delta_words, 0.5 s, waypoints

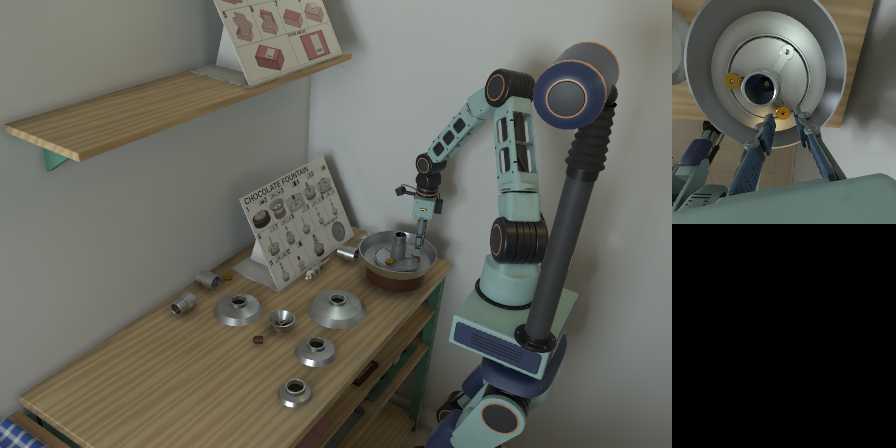R 317 997 1629, 0 100 0, 23 0 97, 33. Base. Camera 1897, 3 50 87, 100 -6 0

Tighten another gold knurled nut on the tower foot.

R left 5 down 14 away 1 tipnear 1 ccw 49 B500500500
